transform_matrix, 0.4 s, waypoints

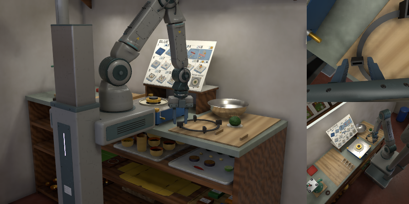R 358 -120 41, -1 0 -100, 73 -68 -1, 42. Base. Camera -896 -1044 508, 73 64 -23, 66 -75 0
matrix: 0.683 0.731 -0.007 0.358 0.731 -0.683 0.001 -0.120 -0.004 -0.006 -1.000 0.041; gripper: 0.042
base: 0.000 0.000 0.000

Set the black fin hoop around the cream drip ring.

matrix: 0.682 0.731 -0.007 0.358 0.731 -0.682 0.001 -0.120 -0.004 -0.006 -1.000 0.042; gripper: 0.000
